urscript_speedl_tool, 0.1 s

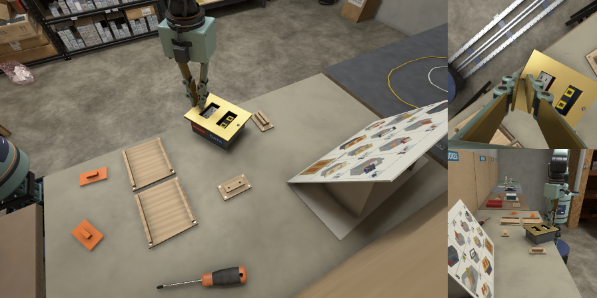R -90 473 531, 0 100 0, 95 0 -30, 14. Base. Camera 570, -1 82 57, 100 1 0

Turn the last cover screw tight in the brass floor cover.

speedl(in_tool([0.000, 0.000, 0.000, 0.00, 0.01, -1.50]), a=5)
rq_move(235)
set_base([0.000, 0.000, 0.00])
